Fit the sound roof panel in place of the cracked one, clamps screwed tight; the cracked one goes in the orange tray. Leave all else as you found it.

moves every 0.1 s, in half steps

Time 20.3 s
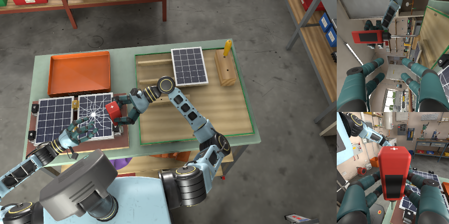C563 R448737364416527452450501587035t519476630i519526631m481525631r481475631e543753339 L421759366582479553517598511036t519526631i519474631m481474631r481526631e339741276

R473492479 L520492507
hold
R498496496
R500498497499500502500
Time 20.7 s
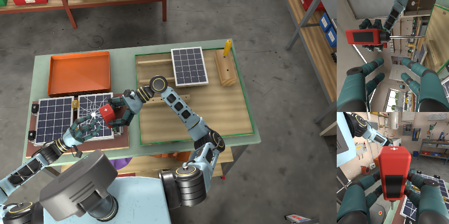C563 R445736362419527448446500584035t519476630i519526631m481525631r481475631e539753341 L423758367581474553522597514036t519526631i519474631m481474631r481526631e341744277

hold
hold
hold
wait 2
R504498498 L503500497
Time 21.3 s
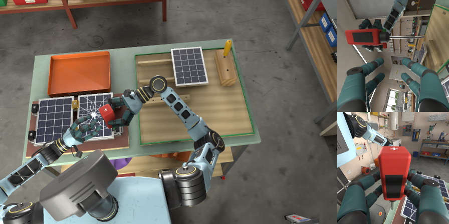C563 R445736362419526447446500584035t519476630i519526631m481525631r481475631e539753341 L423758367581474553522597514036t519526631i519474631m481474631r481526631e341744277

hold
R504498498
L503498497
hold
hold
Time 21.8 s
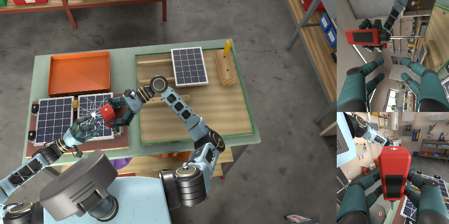C563 R445736362419526447446500584035t519476630i519526631m481525631r481475631e539753341 L424758367581474553522597514036t519526631i519474631m481474631r481526631e341744277

hold
L515496507
L530492518
L546488529
L555484534
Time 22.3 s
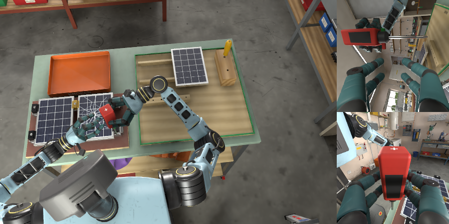C563 R445736362419526447446500584035t519476630i519526631m481525631r481475631e539753341 L427758369581474553522597514036t519526631i519474631m481474631r481526631e343746280

Rt500536481m500447458 L555486528502498501500
L548488520
L534490503
L523494491500500500500
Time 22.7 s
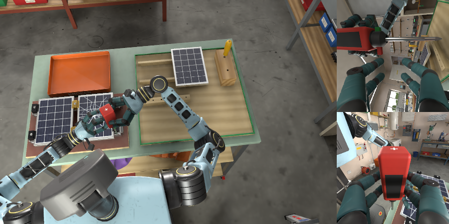C563 R445736362419526447446500584035t519476630i519526631m481525631r481475631e539753341 L435756374581474553521597515036t519526631i519474631m481474631r481526631e347750285

L518496482
L515496479
hold
L504500493
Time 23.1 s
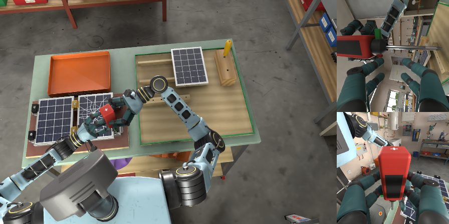C563 R445736362419526447446500584035t519476630i519526631m481525631r481475631e539753341 L438755371581474553522597514036t519526631i519474631m481474631r481526631e347750284

L491500508
L474502515
L449510501
L426520476
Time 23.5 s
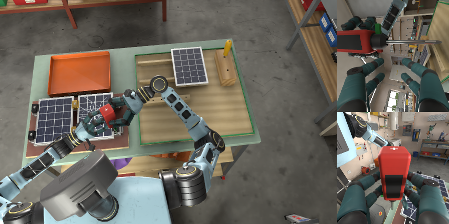C563 R445736362419526447446500584035t519476630i519526631m481525631r481475631e539753341 L436756373581474553522597514036t519526631i519474631m481474631r481526631e346749284

L407530449499496502500
L400538433497490503500
R500502500501510498500 L411540429492478506500
R498508509501522498500 L431542433487468510500
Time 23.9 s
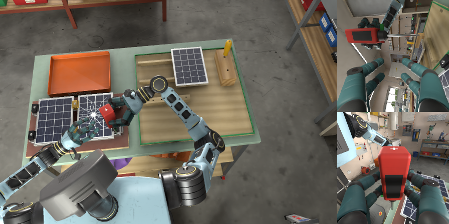C563 R445736362418526448446500584035t519476630i519526631m481525631r481475631e539753341 L419762364578477558519597513036t519526631i519474631m481474631r481526631e340743272

R497514516503534500500 L450542439482460511500
R496518520502542501500 L462542443481458513500
R495520522502546501500 L466542445480458514500
R495522522502548501500 L467540446480458514500e494466445
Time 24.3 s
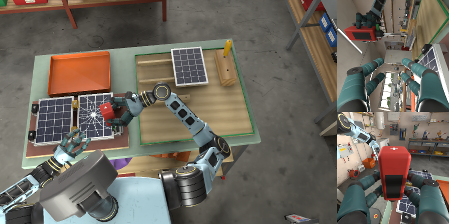C563 R444739366409526467466499594035t519476630i519526631m481525631r481475631e545755335 L410769355564489576510599506036t519526631i519474631m481474631r481526631e337737258

R493520523502548501500 L467540446480458514500
R492520522503548500500 L469540447480458514500
R492520522503548500500 L468540449480458514500
R493522520503550500500 L469540450480458514500
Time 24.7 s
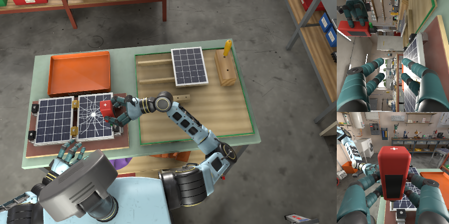C563 R442743370404527493493498600035t519476630i519526631m481525631r481475631e550756329 L404776347544503590502600496036t519526631i519474631m481474631r481526631e336731251

R493522520502550501500 L472536455484462513500
R492520519502548501500 L476530464485470511500
R490520521502548501500t500536482i500447457r500552461 L485518477491480508500
R490520521502546501500
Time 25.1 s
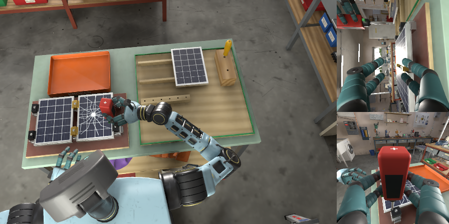C563 R440747375406527520520498598035t519476630i519526631m481525631r481475631e553757324 L399781341527513595497599487036t519526631i519474631m481474631r481526631e337730249

R492520519502542501500
R493522515502536501500 L500500497
R496526507502524501500
R499528502
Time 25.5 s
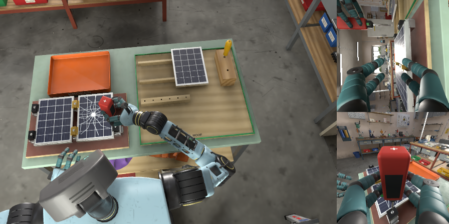C563 R439751379412526540540497591035t518475630i519526631m481525631r481475631e548764319 L399782341525514596496599486036t519526631i519474631m481474631r481526631e337730248

R501520498
R503512500
hold
hold
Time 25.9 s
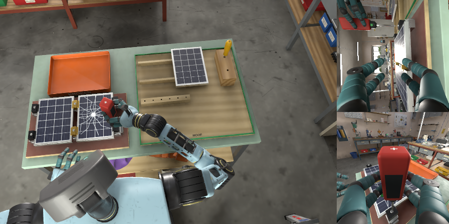C563 R439754379413526542542497591035t518475630i519526631m481525631r481475631e548765317 L399782341525514596496599486036t519526631i519474631m481474631r481526631e337730248

hold
hold
R501504496
R502510494
R502516494
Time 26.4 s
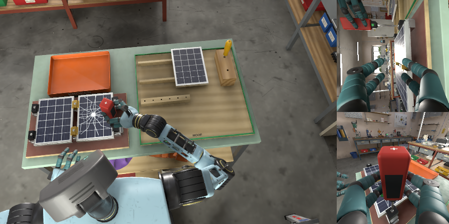C563 R439755379413526541542497591035t518475630i519526631m481525631r481475631e548765316 L399782341525514596497599486036t519526631i519474631m481474631r481526631e337730248

R502518494
R503518497
R503516497
R501516498
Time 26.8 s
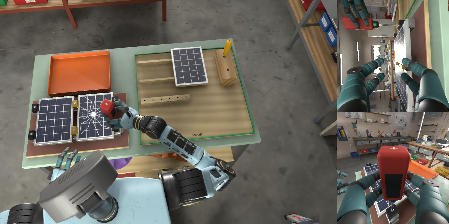C563 R439757378413525542542496591034t519475630i519526631m481525631r481475631e549765315 L399782340525514596496599487036t519526631i519474631m481474631r481526631e337730248

hold
hold
hold
hold
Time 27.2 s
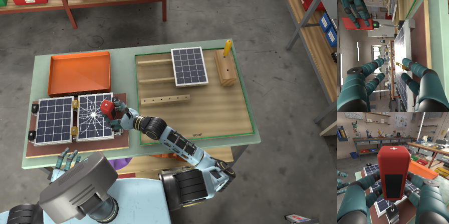C563 R439757378413524542542496591035t519475630i519526631m481525631r481475631e549765315 L399782340525514596496599487036t519526631i519474631m481474631r481526631e337730248

Rt500538478i500447460m500447460r500552460
hold
hold
hold
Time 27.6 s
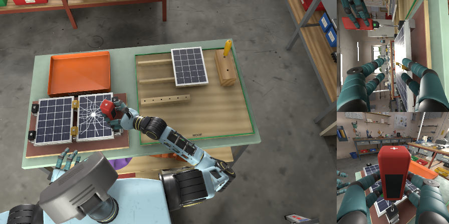C563 R439757378413524542542496591034t519476630i519526631m481525631r481475631e549765315 L399782340525514596496599487036t519526631i519474631m481474631r481526631e337730248

hold
hold
hold
hold
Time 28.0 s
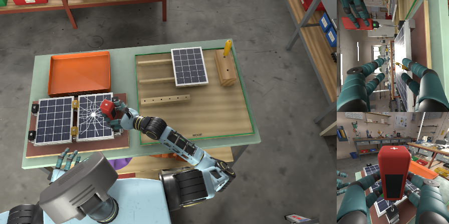C563 R439757378413524542542496591034t519476630i519526631m481525631r481475631e549765315 L399782340525514596496599487036t519526631i519474631m481474631r481526631e337730248

hold
R500496503
R496474502
R472460499e467506530
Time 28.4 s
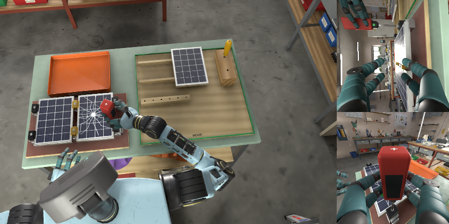C563 R439756378413526542542496591034t519476630i519526631m481525631r481475631e548765316 L399782340525514596496599487036t519526631i519474631m481474631r481526631e337730248

R443450493497496500500e439514540
R408462484500494500500e407522541
R382478481500492500500e385526536
R365492479500492500500e373522531
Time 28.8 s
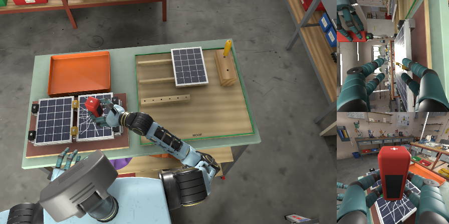C563 R423750377412526539539497592034t519476630i519526631m481525631r481475631e535768322 L399782340525514596496599486036t519526631i519474631m481474631r481526631e337730248

R359498480500492500500e372512527
R361498481500492500500e377502524
R371498482499492502500e387494519
R394502483e409492511
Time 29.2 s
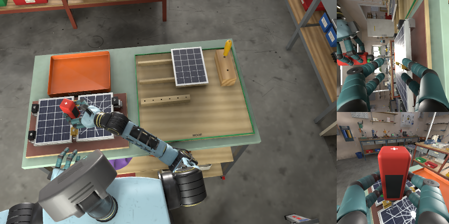C563 R400750375410527535535498594034t519476630i519526631m481525631r481475631e515769327 L399782341525514596497599486036t519526631i519474631m481474631r481526631e337730248

R421508485502496501500
R455518491502498501500
R481524494
R497522497
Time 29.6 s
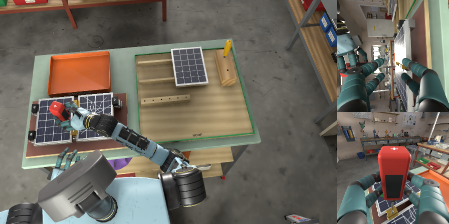C563 R392753373409526534534497594034t519476630i519526631m481525631r481475631e506769327 L399782340525514596497599486036t519526631i519474631m481474631r481526631e337730248

hold
hold
hold
hold
hold
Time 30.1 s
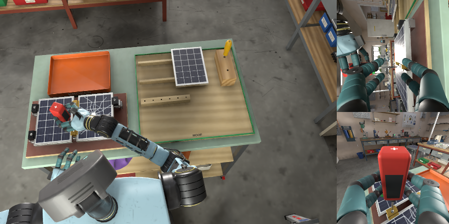C563 R392755373409526534534498594034t519476630i519526631m481525631r481475631e507769326 L399782341525514596497599486036t519526631i519474631m481474631r481526631e337730248

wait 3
R504496498
hold
hold
R506504500
R507510498
R507516498
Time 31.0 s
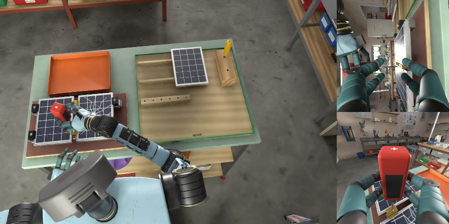C563 R392756374409526534534498594034t519476630i519526631m481525631r481475631e507769326 L399782341525514596497599486036t519526631i519474631m481474631r481526631e337730248

R504516498
R504516498
R504516498
hold
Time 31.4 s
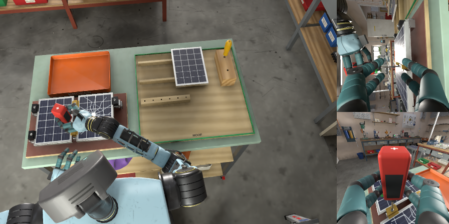C563 R392757373409525534534497594034t519476630i519526631m481525631r481475631e508770325 L399782340525514596496599487036t519526631i519474631m481474631r481526631e337730248

hold
hold
hold
hold
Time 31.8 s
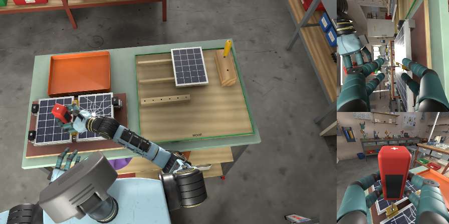C563 R392757373409524534534497594034t519476630i519526631m481525631r481475631e508770325 L399782340525514596496599487036t519526631i519474631m481474631r481526631e337730248

hold
hold
hold
hold
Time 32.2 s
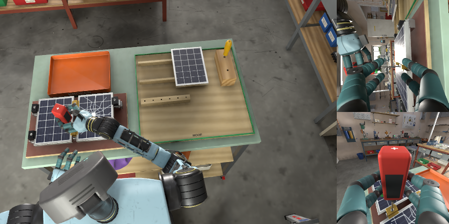C563 R393757373409524534534497594034t519476630i519526631m481525631r481475631e508770325 L399782340525514596496599487036t519526631i519474631m481474631r481526631e337730248

L502500501
hold
hold
hold
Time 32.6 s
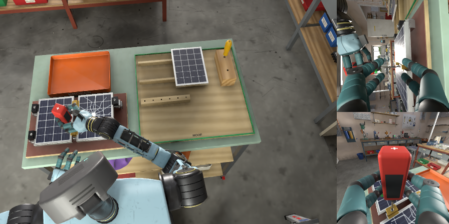C563 R393757373409524534534497594034t519476630i519526631m481525631r481475631e508770325 L399782340525514596496599487036t519526631i519474631m481474631r481526631e337730248

hold
R500494503
R500474506
R497458529498506496500
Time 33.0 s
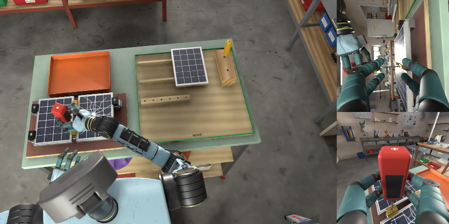C563 R392755374409526534534498594034t519476630i519526631m481525631r481475631e507770326 L399782341525514596497599486036t519526631i519474631m481474631r481526631e337731248

R493448554501512498500
R491462587501520498500
R489478612500524500500e450466534
R487490626500528500500e447462534
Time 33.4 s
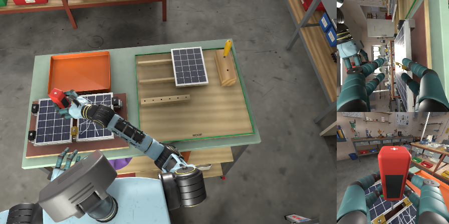C563 R390750389414527543544497590034t519476630i519526631m481525631r481475631e501766330 L399782340525514596497599486036t519526631i519474631m481474631r481526631e337730248

R484498626500528500500e446458533
R488504606500526500500e452464522
R493508576500520500500
R499516544
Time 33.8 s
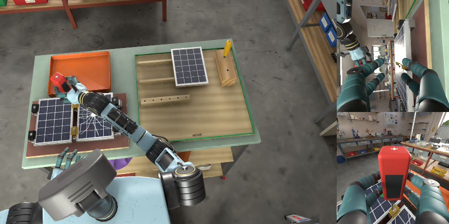C563 R388751406420527554555497583034t519476630i519526631m481525631r481475631e493760335 L399782341525514596497599486036t519526631i519474631m481474631r481526631e337730248

R503522518
R503520505
hold
hold
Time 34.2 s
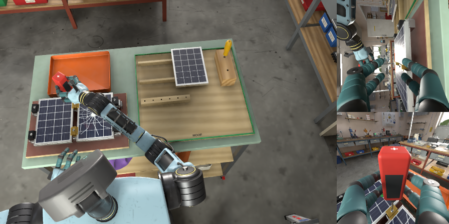C563 R388754408421527555557497582034t519476630i519526631m481525631r481475631e492759335 L399782341525514596497599486036t519526631i519474631m481474631r481526631e337730248

hold
hold
R504504498
R504512498
R503518500
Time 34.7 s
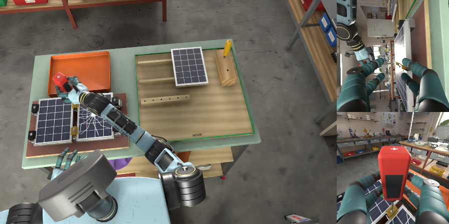C563 R388756408421527555557497582034t519476630i519526631m481525631r481475631e492759335 L399782341525514596497599486036t519526631i519474631m481474631r481526631e337730248

R501518498
R503516497
R504516498
R504516498
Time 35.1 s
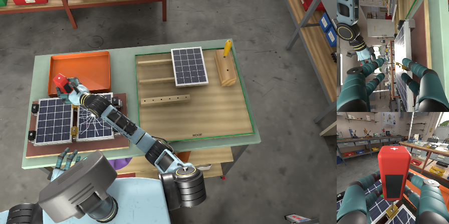C563 R388757408421526555557497582034t519476630i519526631m481525631r481475631e492760334 L399782340525514596496599487036t519526631i519474631m481474631r481526631e337730248

hold
R502516501
hold
hold
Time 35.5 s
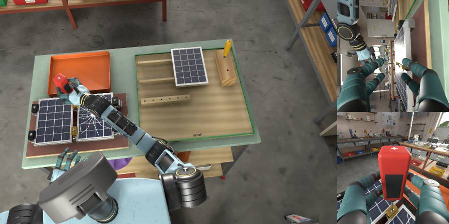C563 R388757408421526555557497582034t519476630i519526631m481525631r481475631e492760334 L399782340525514596497599487036t519526631i519474631m481474631r481526631e337730248

hold
hold
hold
hold
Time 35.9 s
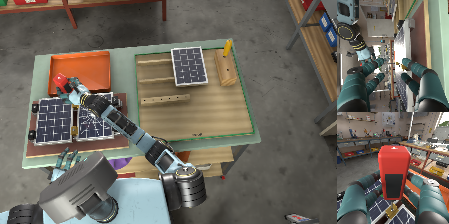C563 R388757408421526555557497582034t519476630i519526631m481525631r481475631e492760334 L399782340525514596496599487036t519526631i519474631m481474631r481526631e337730248

hold
hold
hold
hold
